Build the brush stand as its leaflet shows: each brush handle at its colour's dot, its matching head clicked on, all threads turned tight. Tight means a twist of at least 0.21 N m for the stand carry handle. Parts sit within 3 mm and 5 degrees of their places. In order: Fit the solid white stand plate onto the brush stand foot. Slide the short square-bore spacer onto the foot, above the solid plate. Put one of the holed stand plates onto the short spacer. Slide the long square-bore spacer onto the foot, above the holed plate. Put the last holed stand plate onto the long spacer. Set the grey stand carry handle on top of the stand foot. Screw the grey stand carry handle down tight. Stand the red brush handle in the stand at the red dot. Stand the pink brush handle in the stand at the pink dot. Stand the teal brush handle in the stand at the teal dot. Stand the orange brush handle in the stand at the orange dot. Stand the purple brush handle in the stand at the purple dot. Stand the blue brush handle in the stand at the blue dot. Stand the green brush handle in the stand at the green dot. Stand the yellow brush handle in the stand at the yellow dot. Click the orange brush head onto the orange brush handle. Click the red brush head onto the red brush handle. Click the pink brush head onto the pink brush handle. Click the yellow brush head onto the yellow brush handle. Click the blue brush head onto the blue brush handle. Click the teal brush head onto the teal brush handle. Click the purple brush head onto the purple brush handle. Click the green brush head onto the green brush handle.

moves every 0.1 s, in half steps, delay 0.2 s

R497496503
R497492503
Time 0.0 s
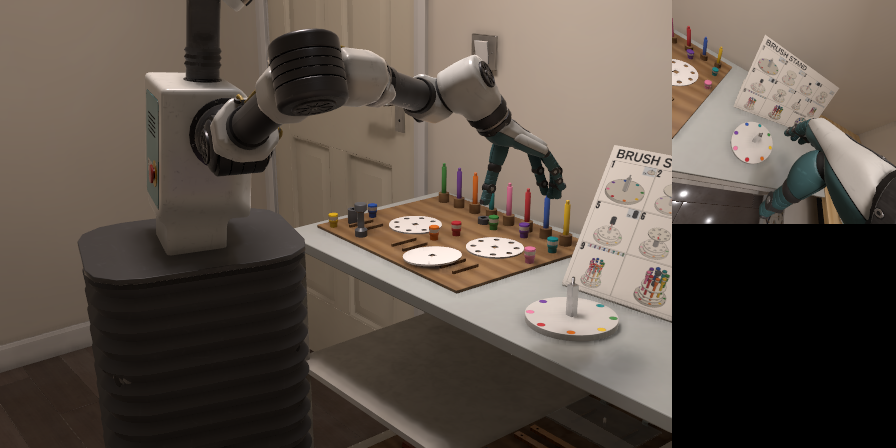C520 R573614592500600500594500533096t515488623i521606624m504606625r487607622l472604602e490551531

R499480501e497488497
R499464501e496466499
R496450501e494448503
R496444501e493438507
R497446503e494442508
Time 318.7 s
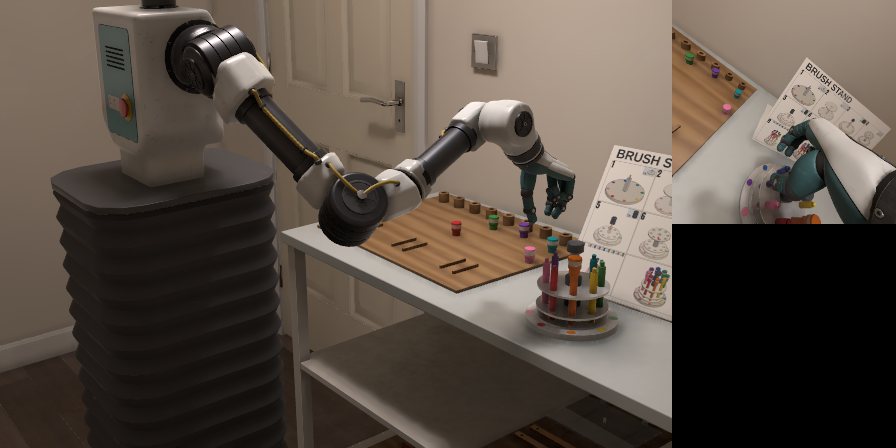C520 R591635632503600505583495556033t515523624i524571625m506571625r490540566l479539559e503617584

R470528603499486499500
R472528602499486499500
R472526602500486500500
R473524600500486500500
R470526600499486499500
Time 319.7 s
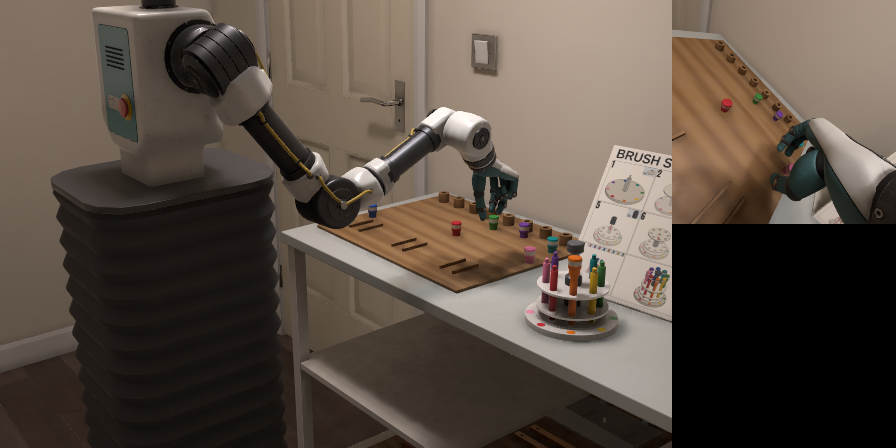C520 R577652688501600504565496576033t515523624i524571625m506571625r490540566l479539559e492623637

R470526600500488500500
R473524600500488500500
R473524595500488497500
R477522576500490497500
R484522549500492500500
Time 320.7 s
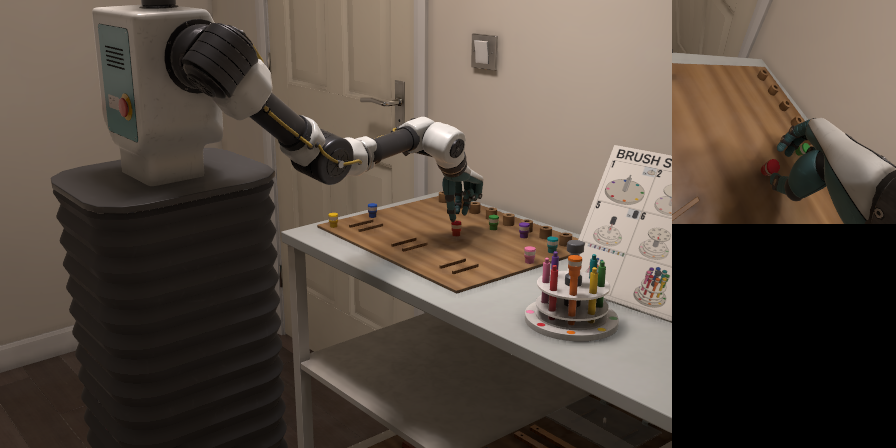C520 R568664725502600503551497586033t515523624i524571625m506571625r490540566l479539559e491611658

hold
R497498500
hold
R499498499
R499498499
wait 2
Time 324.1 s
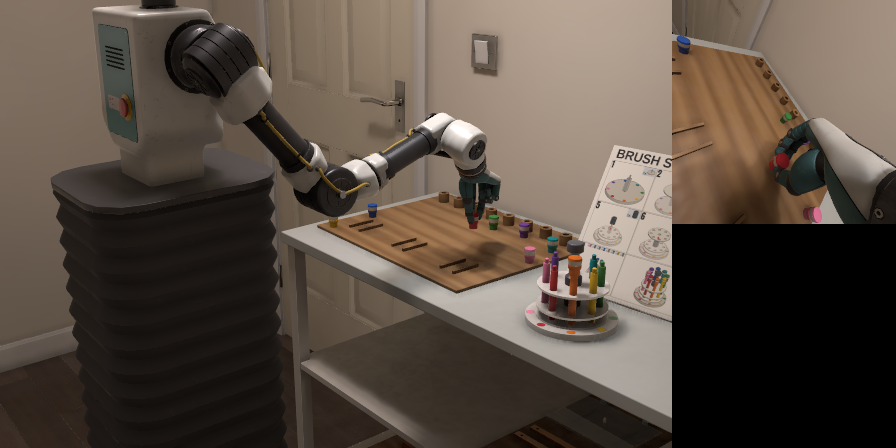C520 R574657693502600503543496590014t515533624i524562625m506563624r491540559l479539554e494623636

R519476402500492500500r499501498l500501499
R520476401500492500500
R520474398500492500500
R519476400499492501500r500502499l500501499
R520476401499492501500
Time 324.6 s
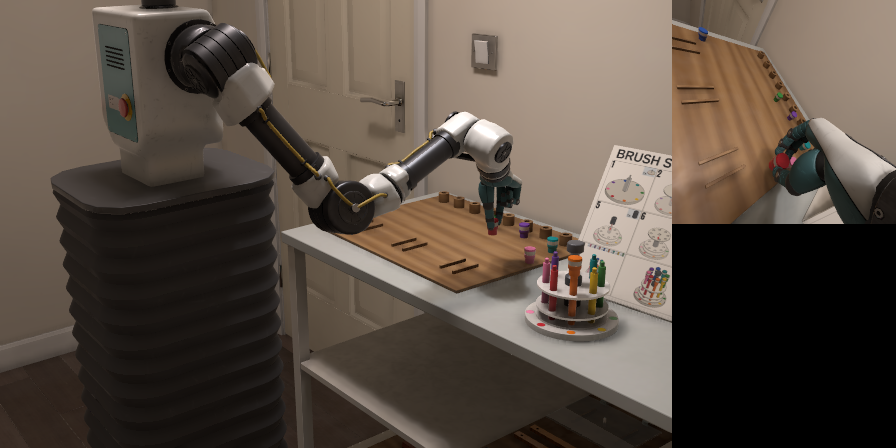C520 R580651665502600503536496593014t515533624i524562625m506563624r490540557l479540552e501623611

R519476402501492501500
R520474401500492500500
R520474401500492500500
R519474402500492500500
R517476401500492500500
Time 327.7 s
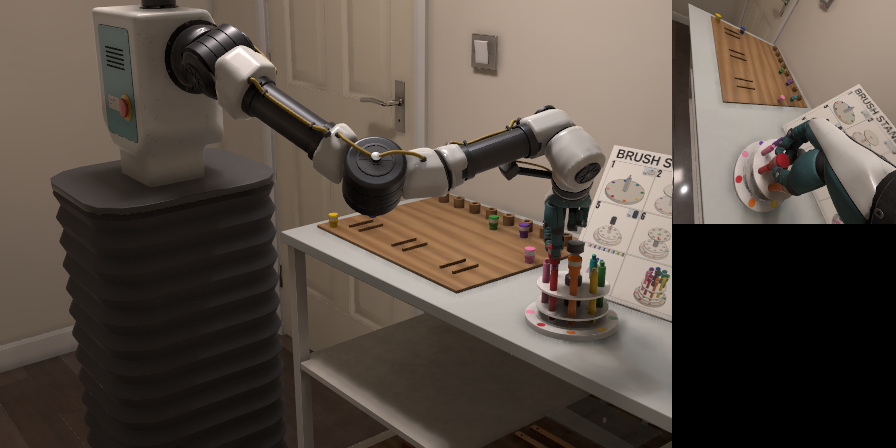C520 R593642601501600503518496598014t515533624i524562625m506563624r490542556l478541551e512597568

R496506501
R496506501
R496508501
R497496500
R497496500500500500500
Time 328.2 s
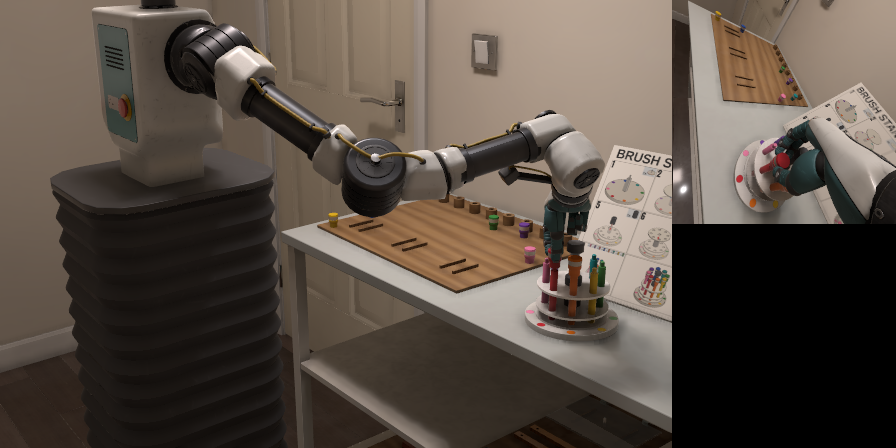C520 R593644601501600504519496598014t515533624i524562625m506562624r490542556l478541551e512597569

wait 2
R496498501
hold
Rt504527489i497485494r500501499l500501500
R497506500t505528488i497484494m499487495
R496516499
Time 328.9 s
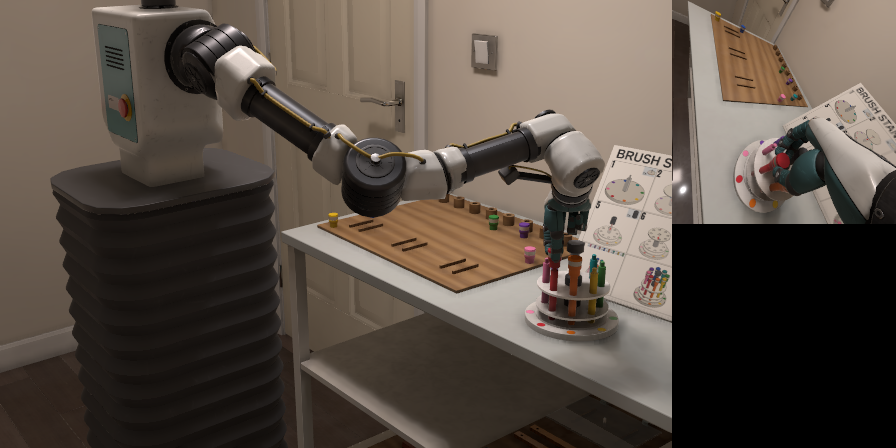C520 R593643601501600504519496598014t515533624i524562625m506562624r490542556l478541551e512597568

R494522500500500503500
R494528500
R494528500t503528488i497485495
hold
R499514501499500501500
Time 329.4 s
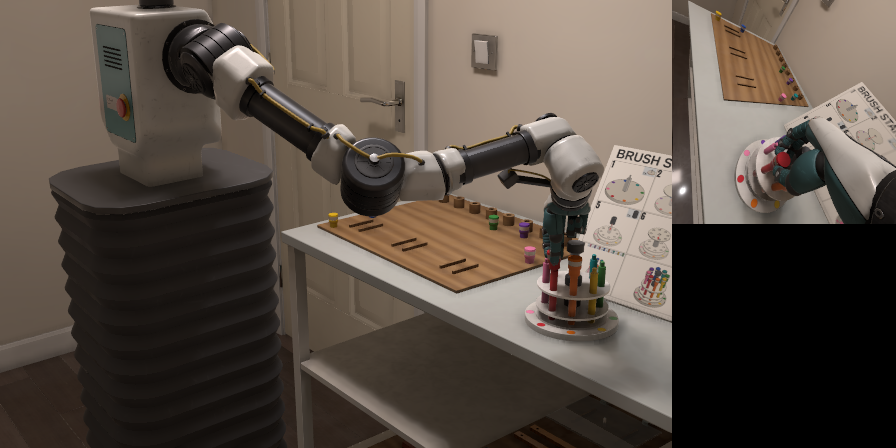C520 R593645601501600504519496598013t515534623i525562625m505562624r490543556l478542551e512598569

R499506501
R499504501
R497504503500500500500
hold
hold
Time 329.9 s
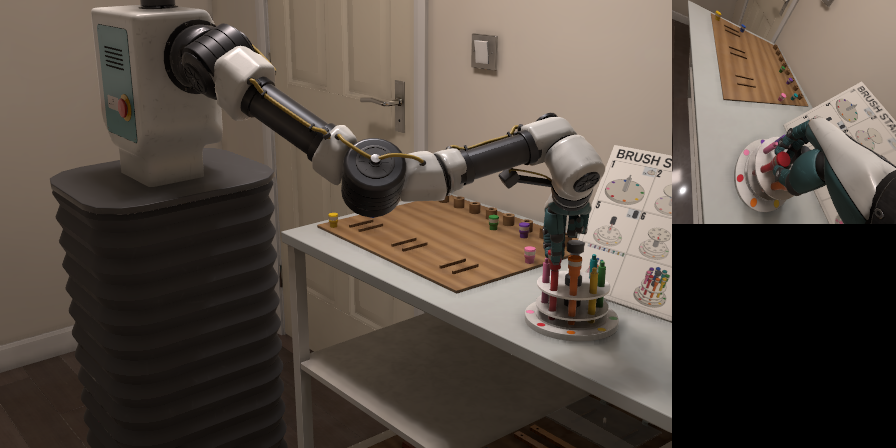C520 R593645601501600504518496598013t515535623i525562625m505562625r490543556l478542551e512597569

hold
Rt504531485i496482493m501485492
Rt504532485m501484492
R497506500m500484492
R497514500499500501500
R496522501
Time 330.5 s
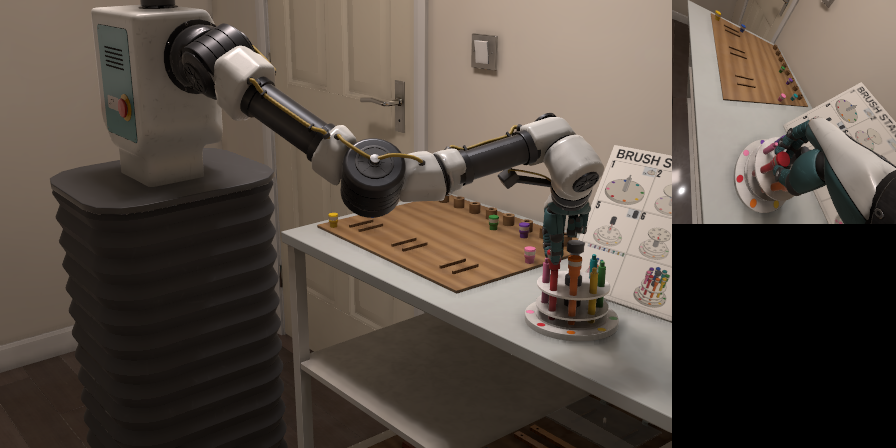C520 R593645601502600504519496598013t515535623i525562625m507563625r490543556l478542551e512597568

R493528501
R494534500499500504500
R496534499
hold
R496526501
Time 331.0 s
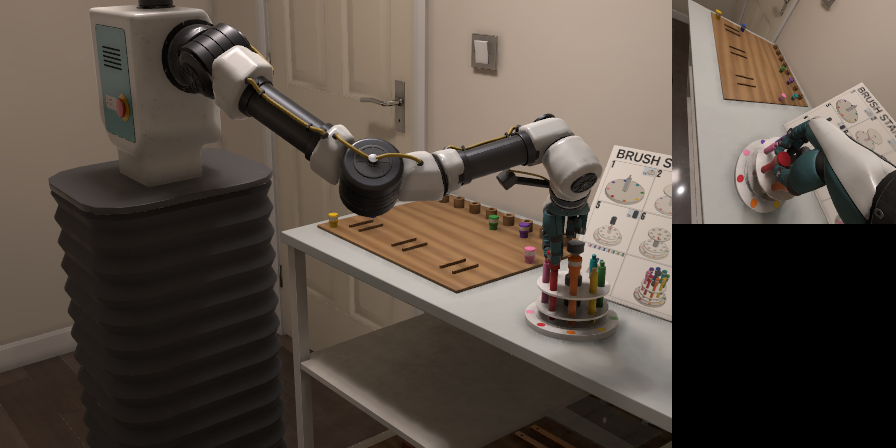C520 R593646601501600504519496598012t514535623i525562625m505563624r490543556l478542551e512598570

R496524501
R496512501499500501500
R497500500500500500500
R499498501
hold
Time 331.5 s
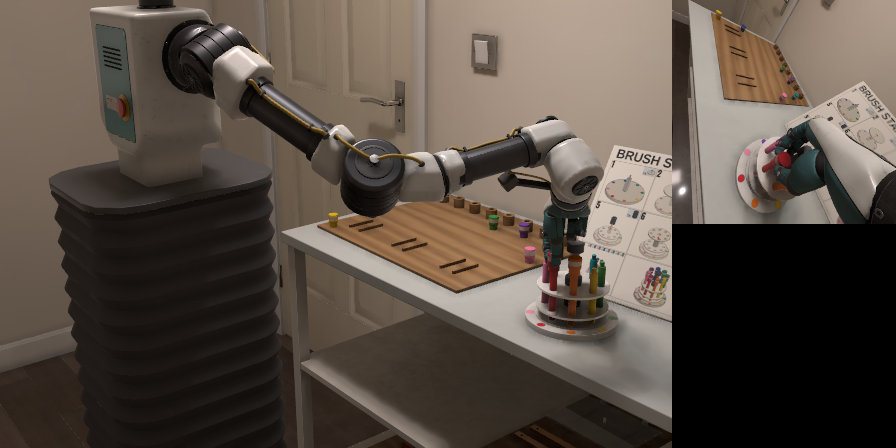C520 R593646601501600504518496598012t514535623i525562625m505563624r490543556l478542551e512598569

R496498504499500499500
hold
hold
Rt504525490i497487496m500487495
Rt501509498i499495499m500496499
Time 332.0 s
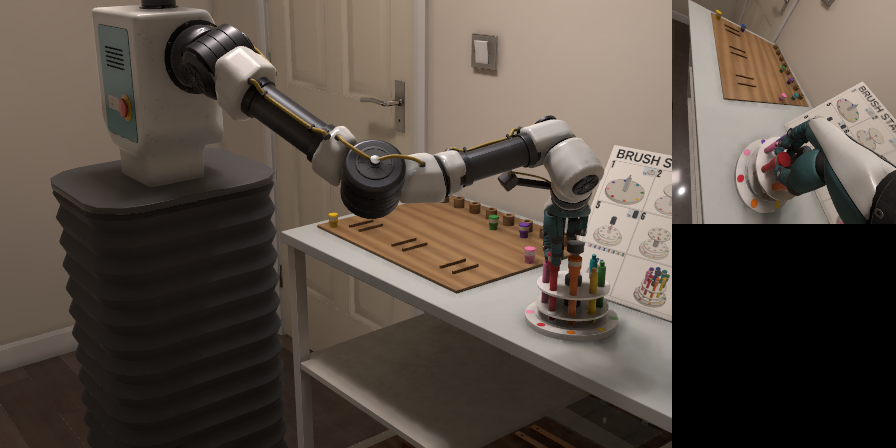C520 R593646601502600504518496598013t514535623i525563625m505563625r490543556l478542551e511598568

Rt500499500i500501500m500501500
R497500500t500497500i500503500m500503500
Rt500496500i500504500m500504500
Rt500497500m500503500
hold
Rt501496501i499501500m500499500r500498504l501498502
R496490501t501493501i499504500m501502500r500499504l500499503
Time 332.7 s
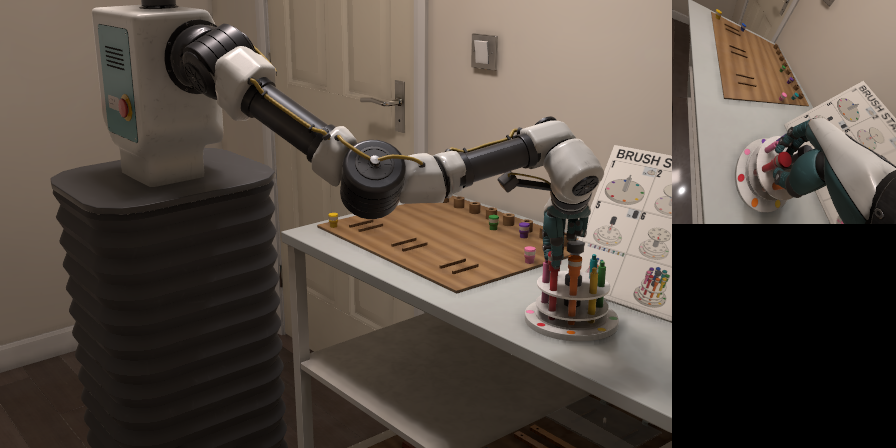C520 R593646601501600504518496598022t514531623i525567625m505568625r490543556l478542551e511598568

R496466501m501503500r500498507l501498505
R497442506500502500500
R500438531500510500500r500500504l500500502
R501454561500520500500r500500502l500500502
R504490583500526500500r500500502
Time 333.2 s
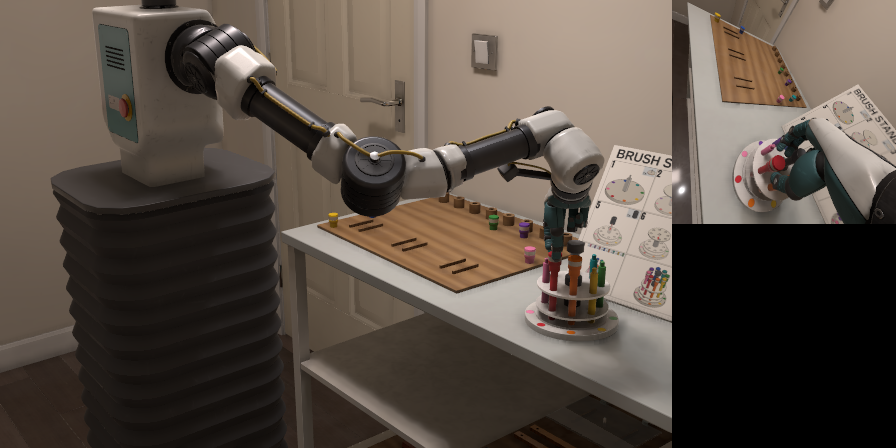C520 R593638602502600504520496598032t514524624i524571625m506570625r490540563l479539556e511595566

R505524599500532500500l500500502
R508538605500534500500r500500502
R508540605500532500500l500500501
R505540605500532500500
R504540603500534500500l501499501
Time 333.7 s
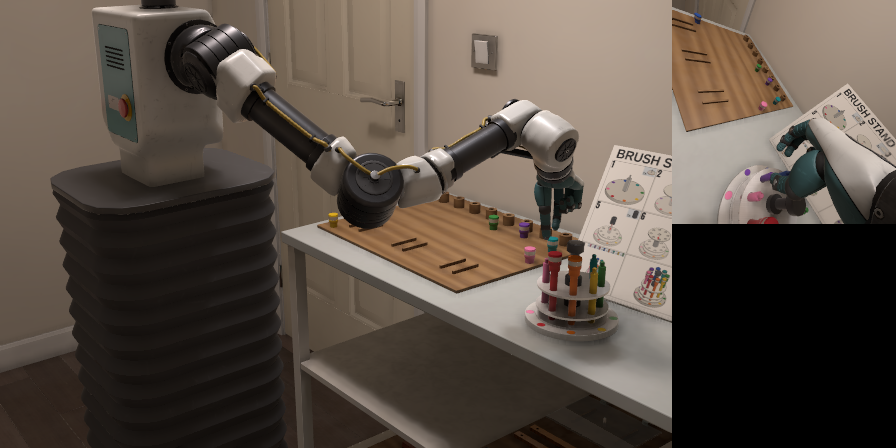C520 R596641626502600504546496589032t514523624i524571625m506571625r490540566l478540558e510610583

R505540602499534499500
R507540603499534499500
R505542602499532499500
R505542602499532499500
R505540599499532499500
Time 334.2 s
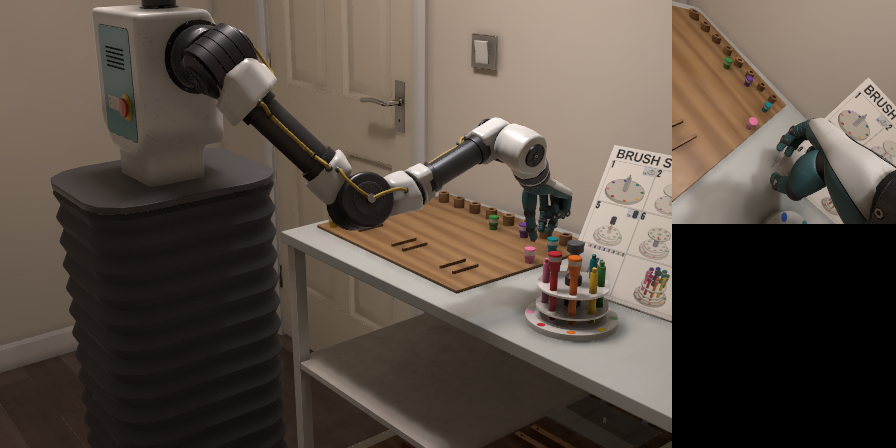C520 R598653654502600503571496570032t514523624i524571625m506571625r490540566l479539560e506619614

R505536591499530499500
R503534565499522499500
R500528537499512499500
R497516514
hold
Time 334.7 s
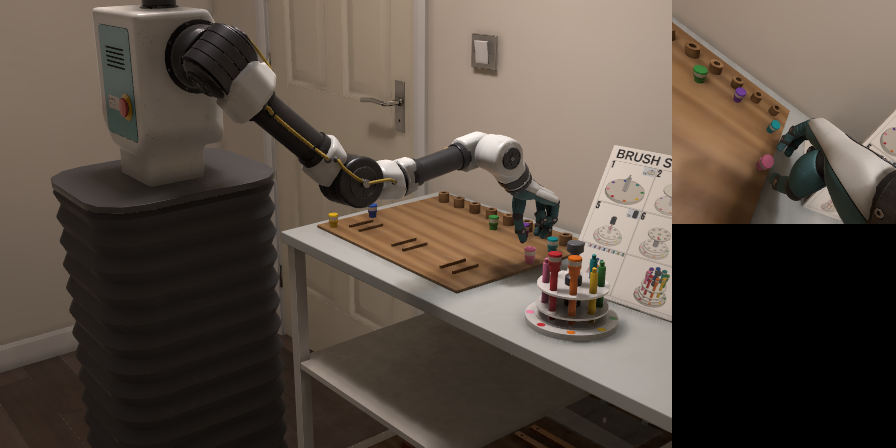C520 R600663677503600502586497550032t514523624i524571625m506571625r490540566l479539560e504615635

R497498500501500499500
hold
R497496500
R497498500
R499510499
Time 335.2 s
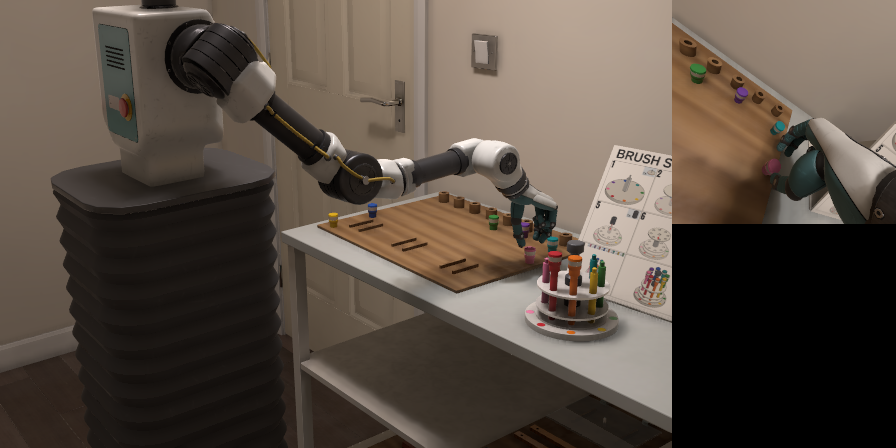C520 R600665678503600502587496549032t514523624i524571625m506571625r490540566l479539560e504615635

R497522497
R496524499
R496520499
R497510500
hold
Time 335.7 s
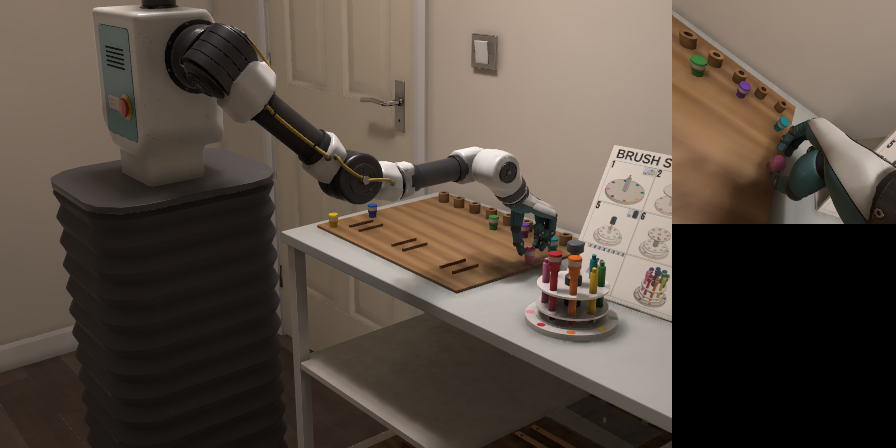C520 R600671678503600502587496549032t514523624i524571625m506571625r490540566l479539560e504615635

hold
R496494501499500501500
hold
hold
Rt501505500i500495500m500495500
hold
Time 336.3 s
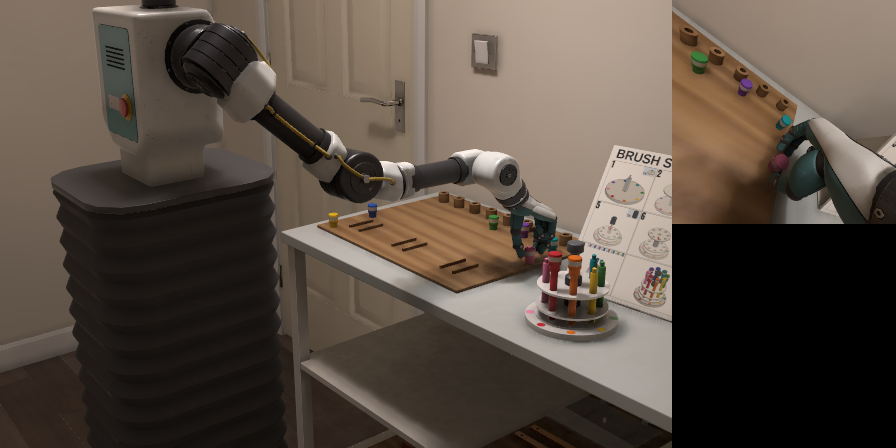C520 R600671678502600501587497549032t514523624i524571625m506571625r490540566l479539560e504615636

Ri500494500m500495500
Rt500504500i499494500m500495500
Ri500494500m500495500
Rt500504500i500494500m500495500
Rt500504499i500497499m500498499
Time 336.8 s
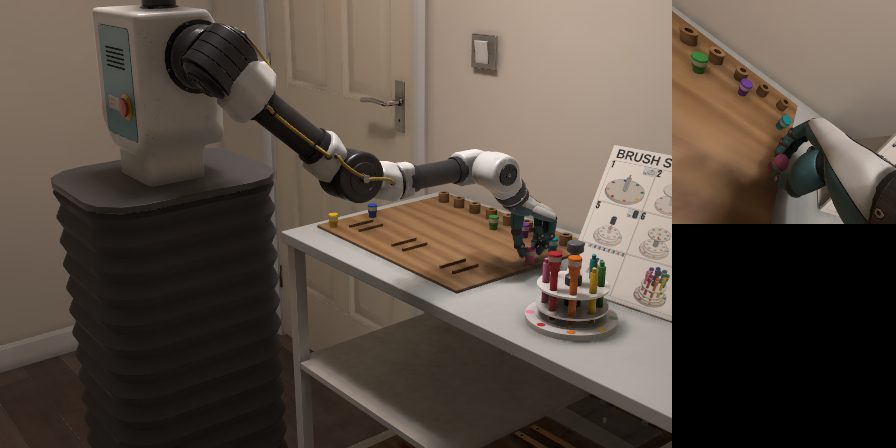C520 R600671678502600501587497549020t515529624i524563626m506564625r490540566l479539560e504615636

R499492499t501515495i498494497m500495497r500500497l500501498
R497472494t503525491i498489496m499490495l500500497
R496448487t503527489i498487495m499488494
R490442456t503526490i498486495m499487495r500500497l501500498
R487446422500498500500i497486495l501501498
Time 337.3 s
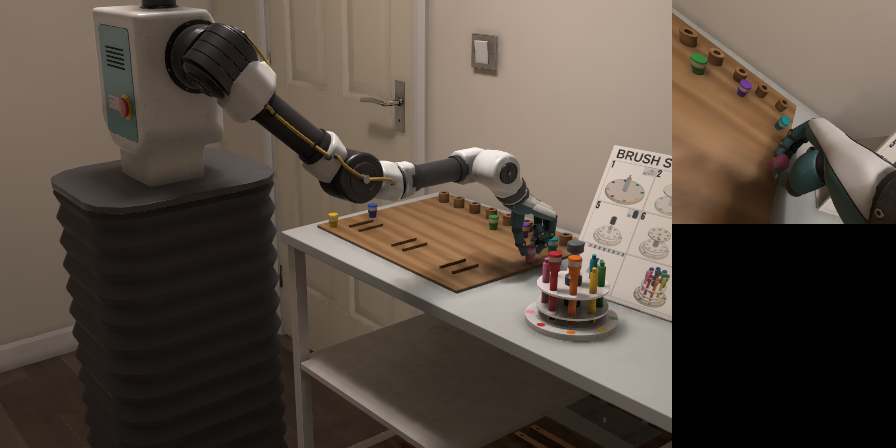C520 R600667677503600501587497549015t515532624i524561625m506562625r490540564l479539557e504616634

R487452405500496500500r500500497l501501498
R487456402500496500500i497486495r500500497l500500498
R487458400500496500500
R486458404500496500500r499500497l500500498
R486458404500496500500
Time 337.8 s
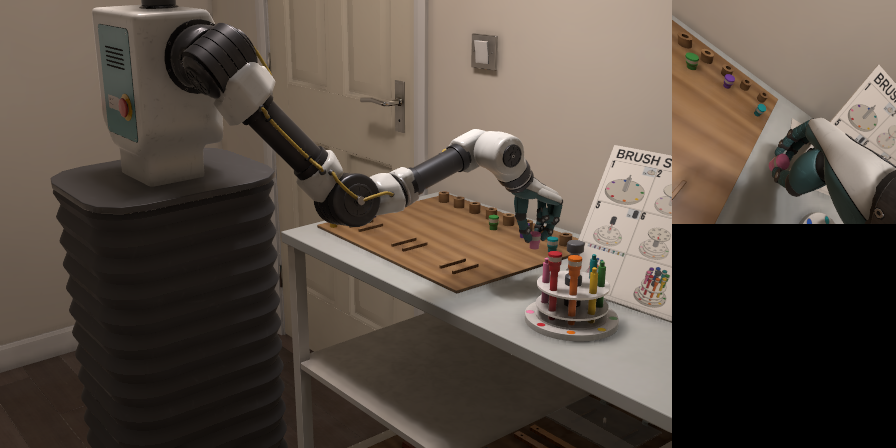C520 R597654655503600502586496551014t515532624i524561625m505561625r491540560l479540554e502623611

R486458401501496501500
R486458401500496503500r500501498l500501499
R487458402499496501500
R489460409500496500500
R489462418t502526490r500502499l500501499
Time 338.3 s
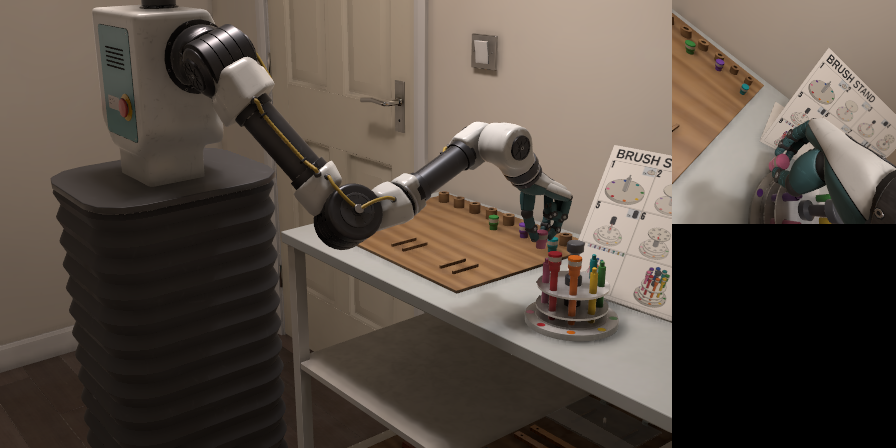C520 R594644628503600502584497554014t515532624i524561625m505561625r490541557l478540552e502616578

R489474438500498500500
R492486460
R496494482
hold
hold
